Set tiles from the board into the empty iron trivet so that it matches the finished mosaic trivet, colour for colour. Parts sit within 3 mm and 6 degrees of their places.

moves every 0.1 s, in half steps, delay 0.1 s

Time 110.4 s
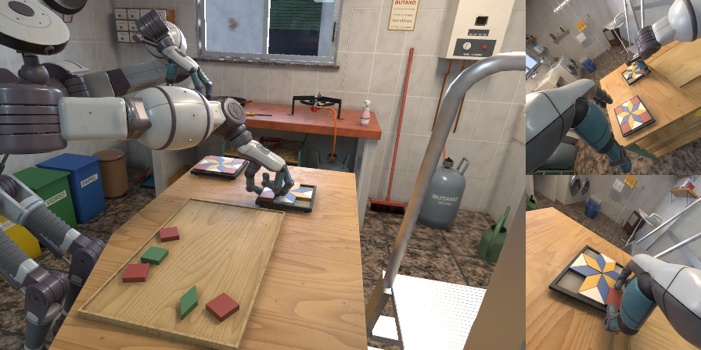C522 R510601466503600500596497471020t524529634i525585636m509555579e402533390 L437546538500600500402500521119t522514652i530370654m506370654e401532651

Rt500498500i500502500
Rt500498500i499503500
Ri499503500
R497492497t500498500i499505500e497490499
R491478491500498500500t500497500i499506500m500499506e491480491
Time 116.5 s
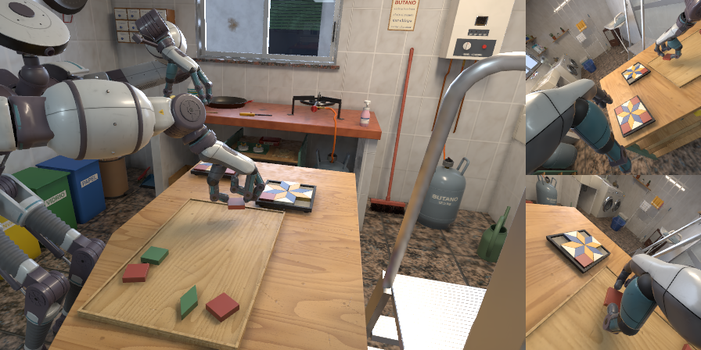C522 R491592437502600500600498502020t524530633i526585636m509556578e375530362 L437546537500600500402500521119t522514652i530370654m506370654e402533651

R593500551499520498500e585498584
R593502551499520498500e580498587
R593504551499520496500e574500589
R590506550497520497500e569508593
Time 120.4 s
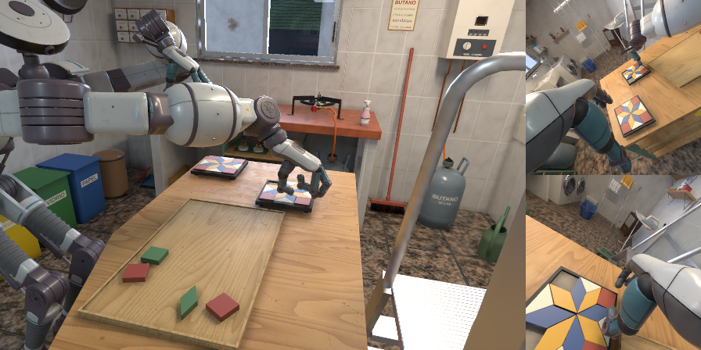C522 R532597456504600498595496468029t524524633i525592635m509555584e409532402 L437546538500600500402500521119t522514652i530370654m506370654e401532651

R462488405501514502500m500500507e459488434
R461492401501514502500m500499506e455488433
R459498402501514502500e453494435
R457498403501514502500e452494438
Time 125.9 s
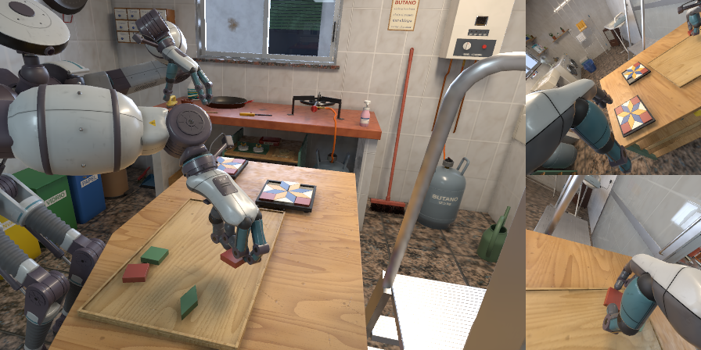C522 R494592384502600497572497430020t525530634i525585635m509556579e367529357 L437546538500600500402500521119t522514652i530370654m506370654e401533651

R520498609500488500500e546490537
R517502608501488502500e547494539
R519500608501486502500e545494540
R519500608502486499500e546494542
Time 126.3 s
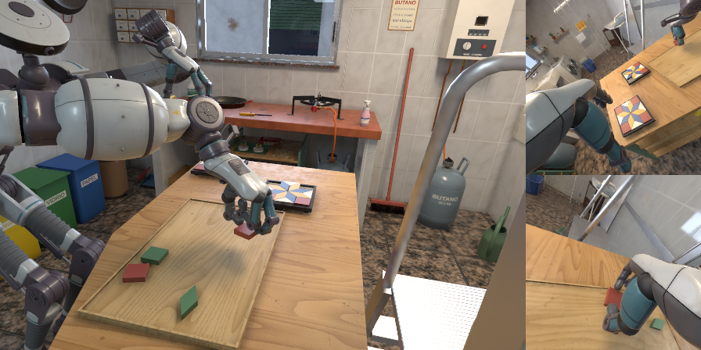C522 R498592407502600497578497438020t525530634i525585635m509556579e377527365 L437547538500600500402500521119t522514652i530370654m506370654e401533651

R520498609502486499500e550494549
R520500609500486500500e549494551
R519502608500486500500e546500550
R519500608501486497500e545496553
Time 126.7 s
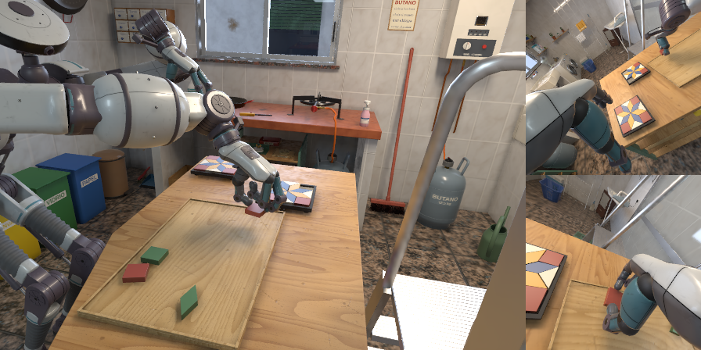C522 R503592430502600498584497446020t524530634i525585635m509556579e388526375 L437547538500600500402500521119t522514652i530370654m506370654e401533651

R517500608502486499500e547494560
R518498610500488500500e545500561
R518500610500488500500e544504561
R520500609499486498500e544498568
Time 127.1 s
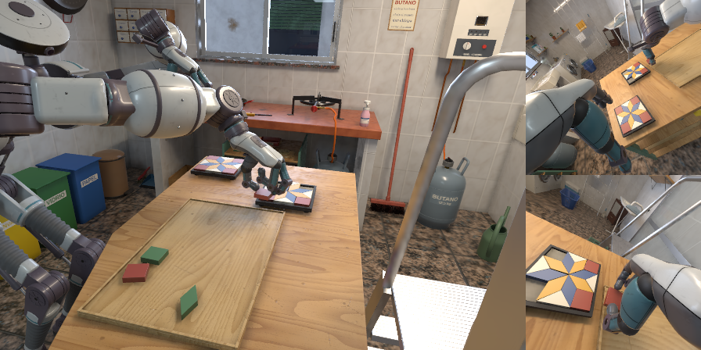C522 R507592450502600498588497453020t524530634i525585635m509556579e398525387 L437547537500600500402500521119t522514652i530370654m506370654e401533651

R518502606499486498500e539498567
R517504602502486499500e536504564
R515510596502488499500e533510563 Le502504499
R514514582501488497500e528510554
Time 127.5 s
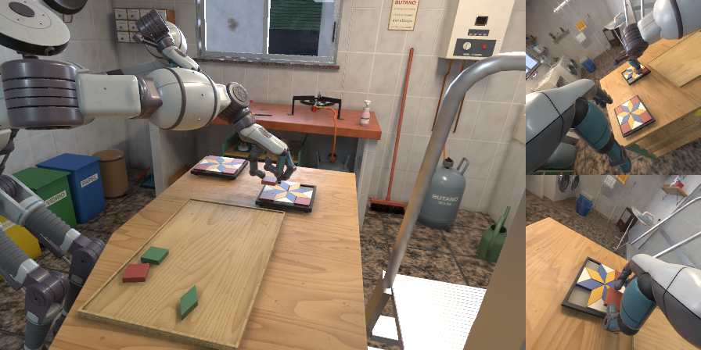C522 R511593476503600498593497463020t524530634i525585635m509556579e407525401 L437547538500600500402500521119t522514652i530370654m506370654e401533651

R511518564501490497500
R506524538
R504522518500498500500
R500516506500498500500
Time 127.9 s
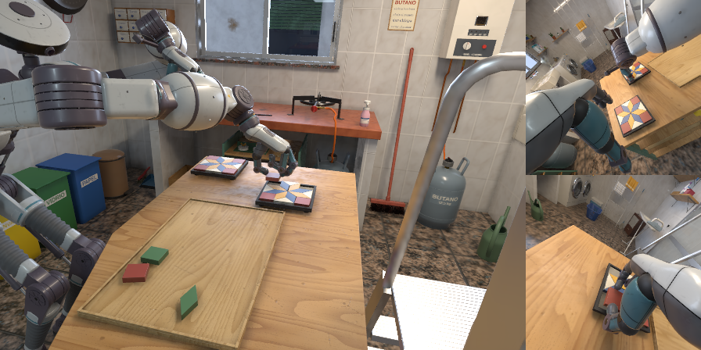C522 R514596489503600499595497470020t524530634i525585635m509556579e412528410 L437547538500600500402500521119t522514652i530370654m506370654e402533651

hold
hold
hold
R502500499
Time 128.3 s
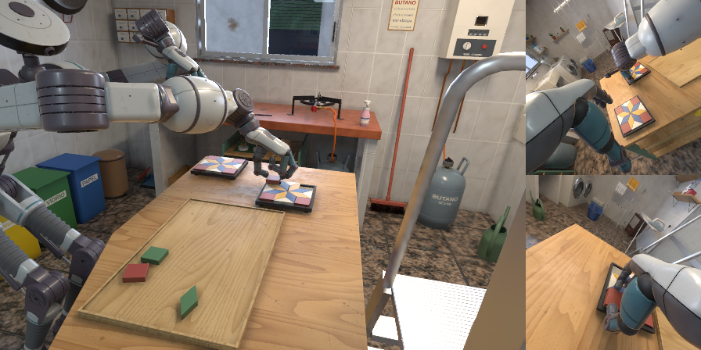C522 R514599491503600499595496470020t524530634i525585635m509556579e412529411 L437546538500600500402500521119t522514652i530370654m506370654e402533651

hold
R504502499500498500500
R502504499
R501506497
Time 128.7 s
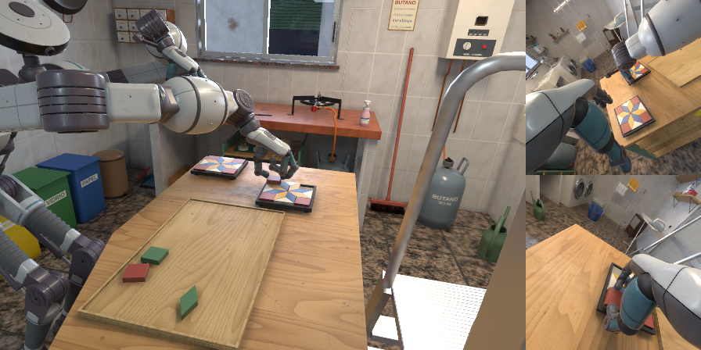C522 R515599491503600499596496471020t524530634i525585635m509556579e413529411 L437546538500600500402500521119t522514652i530370654m506370654e402533651

R501506497
R501506497
R501506497
R501506497
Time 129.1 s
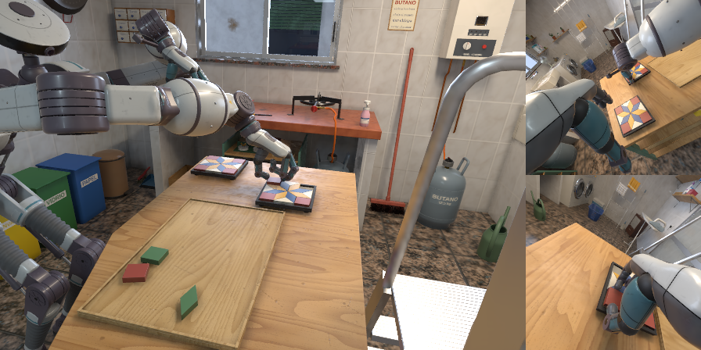C522 R515600490503600499596496471020t524530634i525585635m509556579e413530411 L437546538500600500402500521119t522514652i530370654m506370654e402533651

R500504500
hold
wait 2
Rt500504499i501496499
Rt501500500i500499500
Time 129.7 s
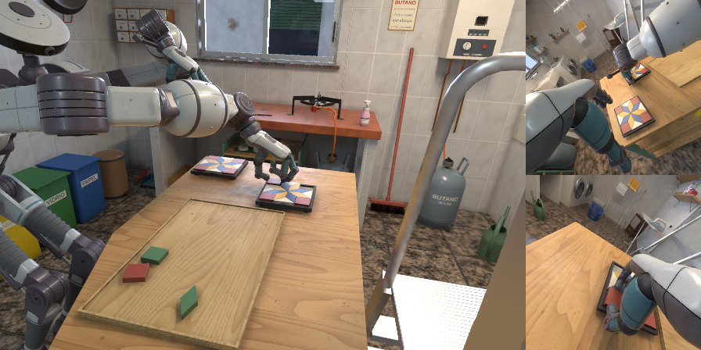C522 R515601490503600499596496471020t524530634i525585635m509556579e413531410 L437546538500600500402500521119t522514652i530370654m506370654e402533651

Rt500499500i500501500
R500500500
Rt500498500i500502500m500500501
Rt500498500i500503500m500499506
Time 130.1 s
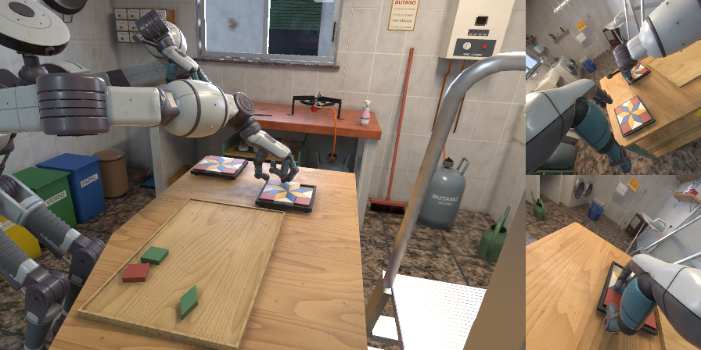C522 R515601490503600499596496471021t525529634i525586635m509556579e413531410 L437546538500600500402500521119t522514652i530370654m506370654e402533651

Rm500500507
Rm500500507
R496492495t499498499i499503500m500500507
R491478486500498500500t499497499i499503500m500499506
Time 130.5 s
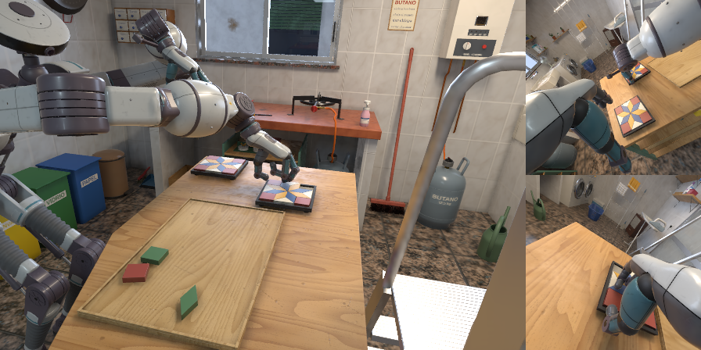C522 R515601490503600499596496471024t525527634i525588635m509555586e413531410 L437546538500600500402500521119t522514652i530370654m506370654e402533651

R480468465500496500500e480476460
R463470439500496500500t500499500m500500502e463476432
R449478418501494502500i500501500e452484413
R444490407501492502500e443488405
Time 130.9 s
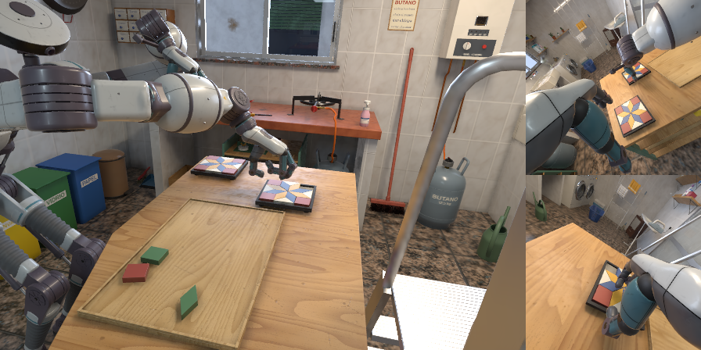C522 R510596483504600498596496473028t524524633i525591635m509554592e408527402 L437547538500600500402500521119t522514652i530370654m506370654e402533651

R443494403501492502500e436492403
R440500402501492502500e429500401
R440500402501492502500e427504408
R439500400501494502500e422508410
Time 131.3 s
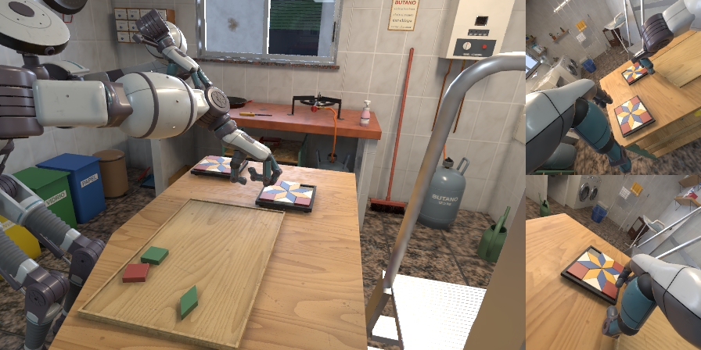C522 R498594463504600499598496479029t524524633i525592635m509555592e394526382 L437546538500600500402500521119t522514652i530370654m506370654e401533651

R437502401499494503500e420510417
R440496402501492502500e412506420
R441502404501492502500e410510425
R441498404501492502500e408510432
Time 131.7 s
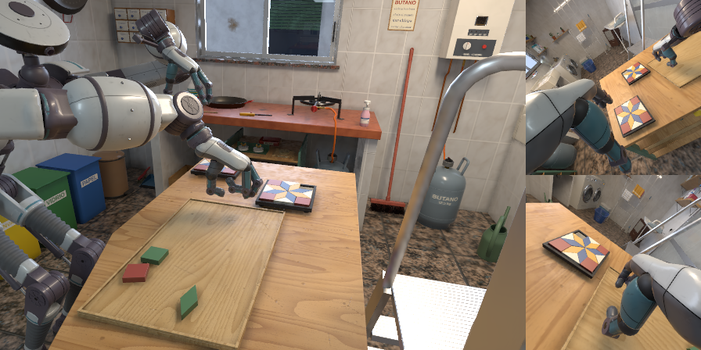C522 R485594443504600499599496484029t524524633i525592635m509555592e376527364 L437547538500600500402500521119t522514652i530370654m506370654e401533651

R438502403499492503500e402516434
R440498402501494502500e399520439
R440500402501494502500e400520447
R441500404501492502500e398520452
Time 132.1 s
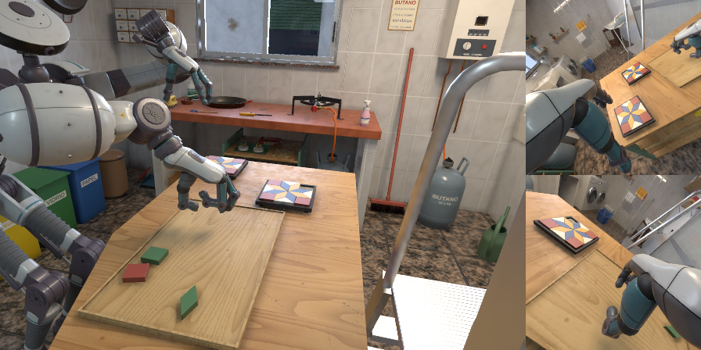C522 R471594422504600499599496490029t524524633i525592635m509555592e355531350 L437546538500600500402500521119t522514652i530370654m506370654e401533651

R441500404501492502500e398522458
R443498403501494502500e397526463
R441502406501494502500e399524470
R444506407500492500500
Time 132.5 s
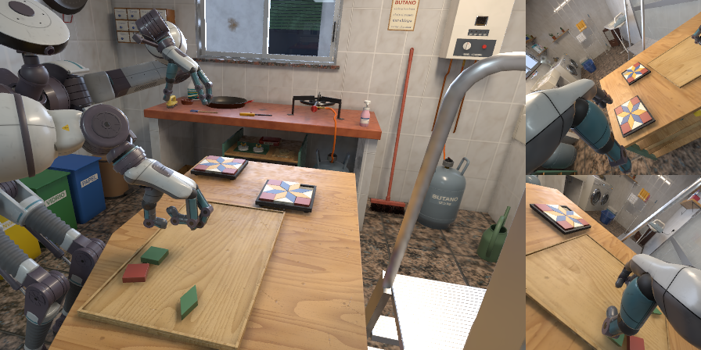C522 R458594402503600499600497495029t524524633i525592635m509555592e333536341 L437546538500600500402500521119t522514652i530370654m506370654e401533651

R449510418500492500500
R458516432501494502500
R472520453
R485524473
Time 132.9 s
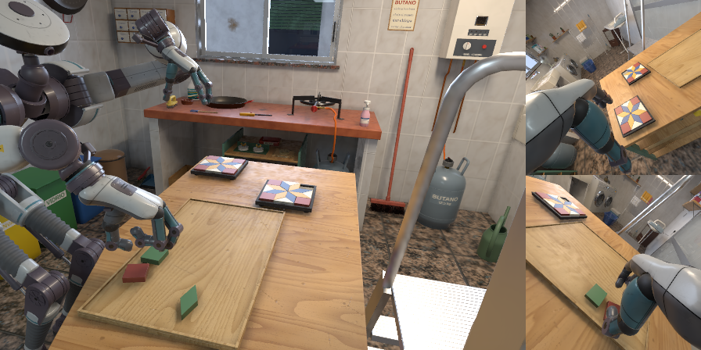C522 R447596385504600500600496501029t524524633i525592635m509555592e314542337 L437546537500600500402500521119t522514652i530370654m506370654e401533651

R494520489
R499512496
hold
R500500500500498500500
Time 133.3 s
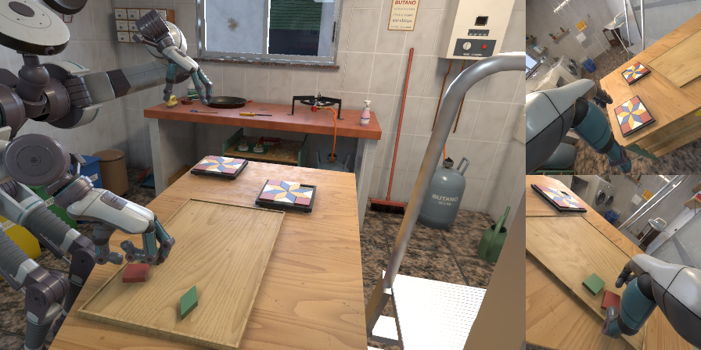C522 R445600381503600500600497501029t524524633i525592635m509555592e311544336 L437546538500600500402500521119t522514652i530370654m506370654e402533651

hold
hold
hold
R503508501
R503514501
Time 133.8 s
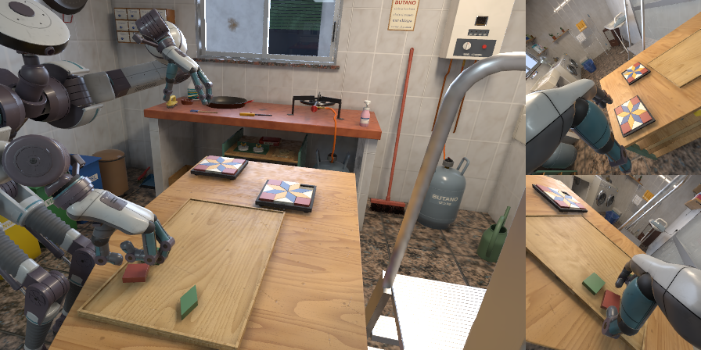C522 R445600381503600500600497502029t524524633i525592635m509555592e311544336 L437546538500600500402500521119t522514652i530370654m506370654e402533651

R503518501
R500516500t500501500i500498500
R500512500i500498499
R500508500t501504500i501495499m500500498
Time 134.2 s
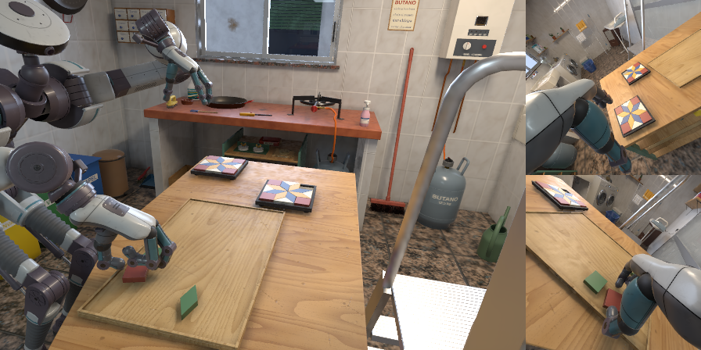C522 R446603381503600500600497502028t524524633i525592635m509555592e311544336 L437546538500600500402500521119t522514652i530370654m506370654e402533651

Rt500501500i500499500m500500501
Rm500500501
Rt500501500i500499500
Rt500504500i501495500
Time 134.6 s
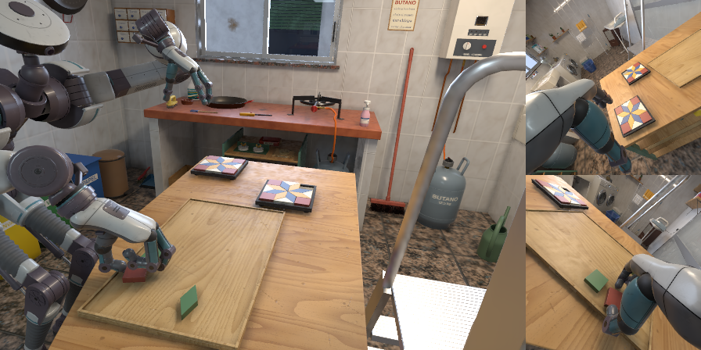C522 R446604381503600500600497502025t524526633i525589635m509555593e311545336 L437546538500600500402500521119t522514652i530370654m506370654e402533651

Rt500505500
Rt500504500i500495500
Rt500499500i500499500
Rt500502499i500497499m500500498
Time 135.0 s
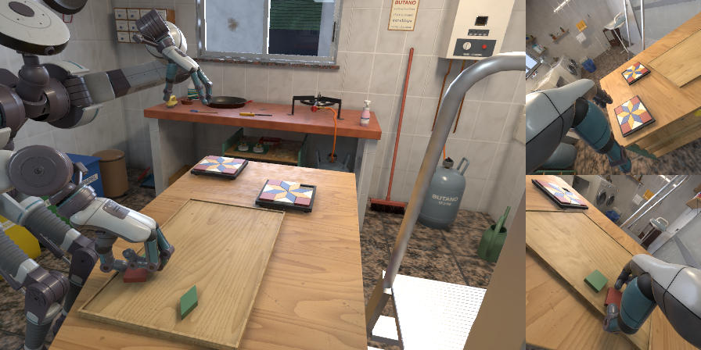C522 R446604381503600500600497502020t524529634i525585635m509555593e311545336 L437546538500600500402500521119t522514652i530370654m506370654e402533651

Rt500505498i501494497m500499496
Rt500508498i501492497
Rm500500496
Rt501509498i502490497m500500496
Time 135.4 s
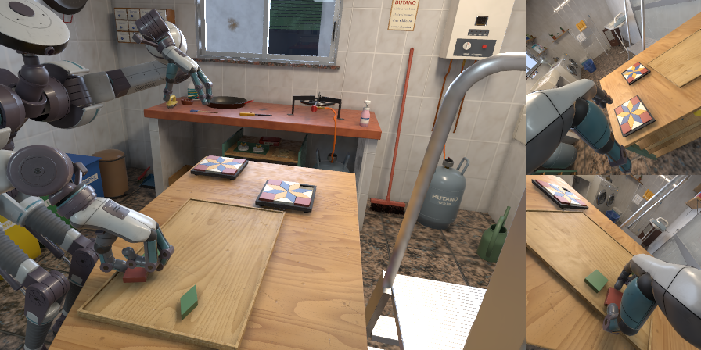C522 R446604381503600500600497502020t524530633i525585635m509554589e311545336 L437546538500600500402500521119t522514652i530370654m506370654e402533651

Rm500500496
Rm500500496
hold
R500498500t500509497m500500496
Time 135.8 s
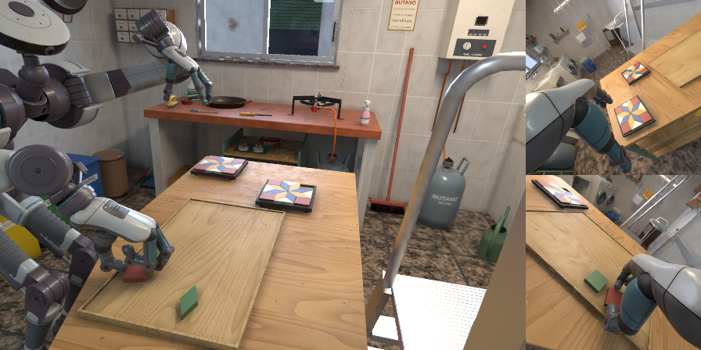C522 R446604381503600500600497502020t524529634i526585636m509554584e311545336 L437546538500600500402500521119t522514652i530370654m506370654e402533651

R500484500
R504466505i501491496m500500497e503486503
R518450523m500501498e525474504
R538446544
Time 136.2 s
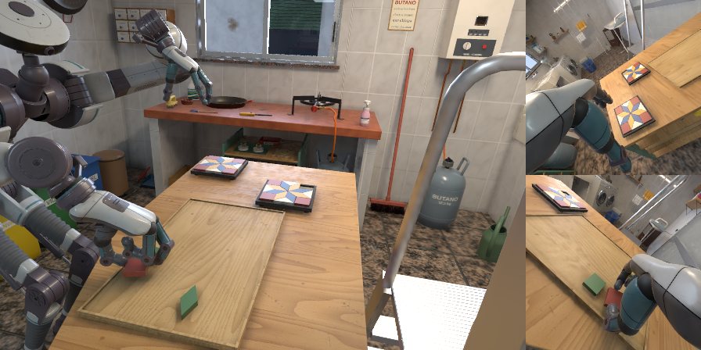C522 R446599382503600500600497502020t524529634i526585636m509554580e312543336 L437546537500600500402500521119t522514652i530370654m506370654e402533651

R557462563498504501500
R567482575498506501500
R573494581500506500500e602466527
R571498582500508500500
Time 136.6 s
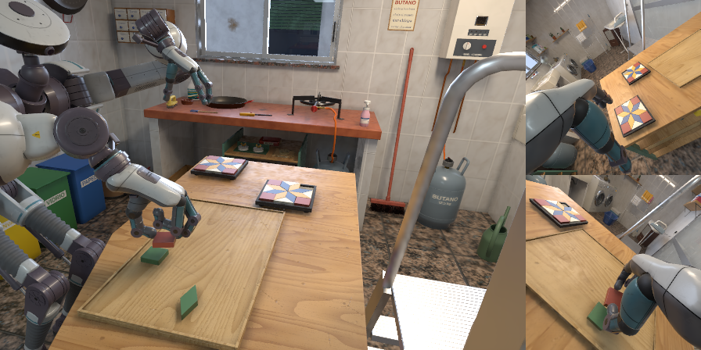C522 R459592396503600500600497499020t524529634i525585636m509555579e327537339 L437546538500600500402500521119t522514652i530370654m506370654e402533651

R571496582499508498500
R570500582499506498500
R571500580499506498500e595478546
R571502580499508498500e595478553
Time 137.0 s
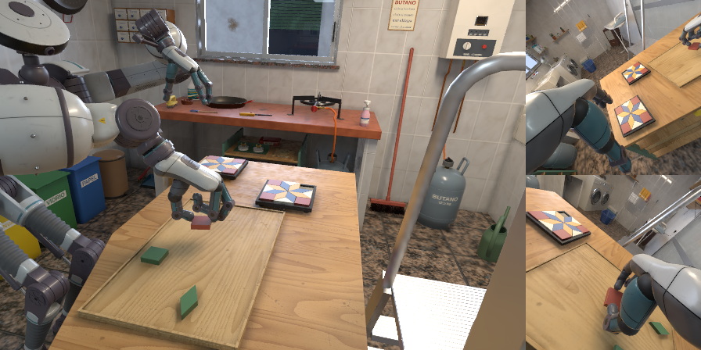C522 R474592413502600500600498494020t524529634i525585636m509555579e349532347 L437546538500600500402500521119t522514652i530370654m506370654e402533651

R571498582499508498500e592482556
R570500582499508498500e592486562
R571500582499506498500e590488567
R571502582499506498500e583496567
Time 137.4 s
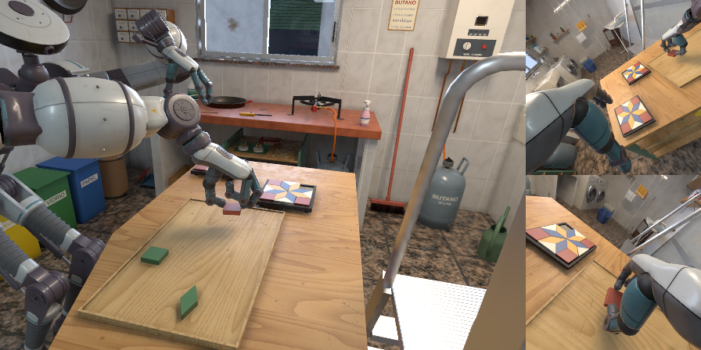C522 R489592430502600499599497488020t524529634i525585636m509555579e369528358 L437546538500600500402500521119t522514652i530370654m506370654e401532651

R571500582499508498500e581496572
R571500582499508498500e579492579
R571500580499506498500e573494581
R571500580499506498500e570500584
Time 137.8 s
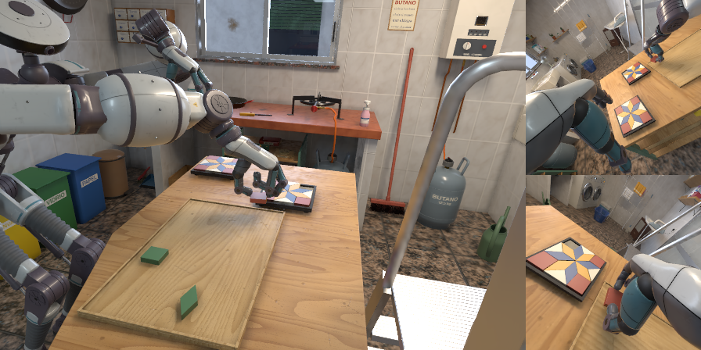C522 R505592447502600499598498483020t524529634i525585636m509555579e388526374 L437546538500600500402500521119t522514652i530370654m506370654e402533651

R571500580499508498500e567506587
R571498582499508498500e562506591
R571502582499508498500e560508598
R571500580499506496500e555510602
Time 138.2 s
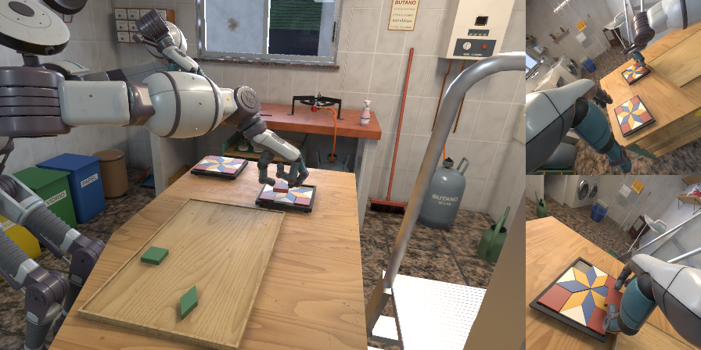C522 R520593464502600499597498477020t524529634i525585636m509555579e403527393 L437547538500600500402500521119t522514652i530370654m506370654e402533651

R568502577499506496500e548510600
R564506572499506496500
R554514560499506498500
R542520545499506498500
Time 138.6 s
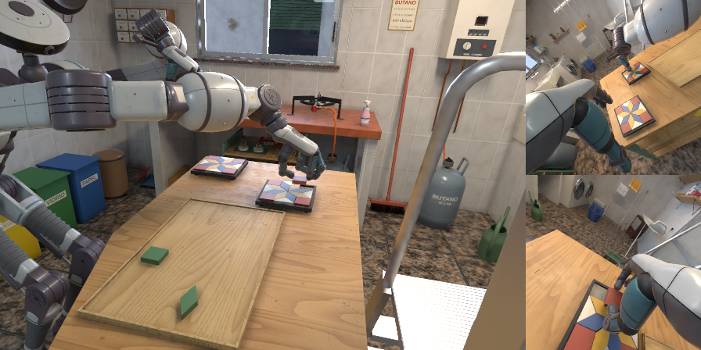C522 R535594480502600499596498473020t524529634i525585636m509555579e414530415 L437546538500600500402500521119t522514652i530370654m506370654e402533651

R525524525
R512522511
R504514501
hold
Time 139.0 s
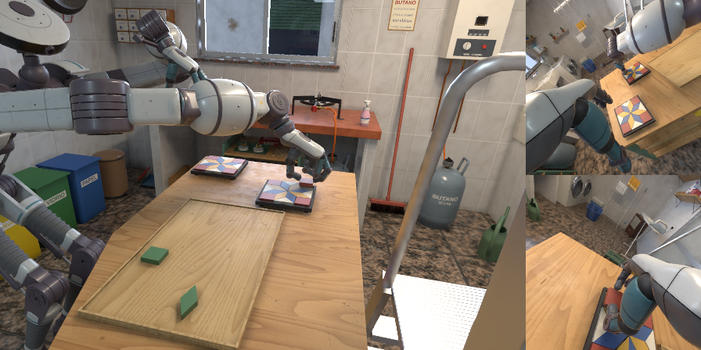C522 R539598485502600498596497471020t524529634i525585636m509555579e418534426 L437546538500600500402500521119t522514652i530370654m506370654e401533651

hold
hold
hold
R502502499502500499500
R504504499504500499500
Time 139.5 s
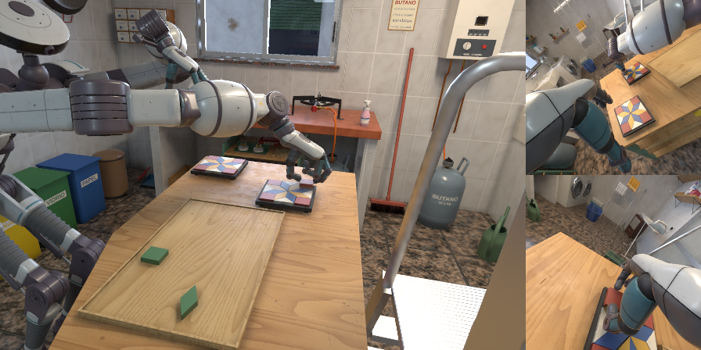C522 R540599485503600498596497471020t524529634i525585636m509555579e418535426 L437546538500600500402500521119t522514652i530370654m506370654e401533651

R503506497
R501506497
R497506499
R497506499e500494500
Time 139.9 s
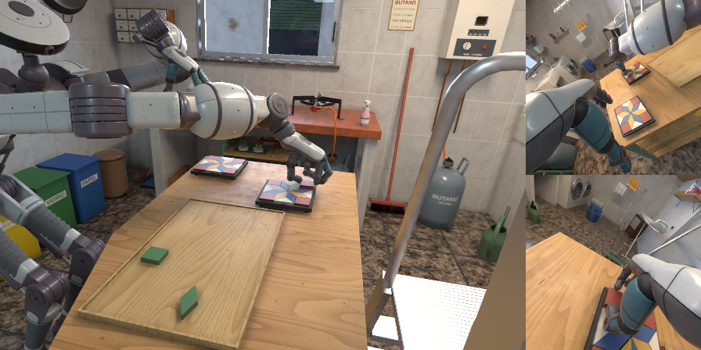C522 R540600485503600500596497471020t524529634i525585636m509555579e418536425 L437546538500600500402500521119t522514652i530370654m506370654e401533651

R497506499
R498506501
hold
hold
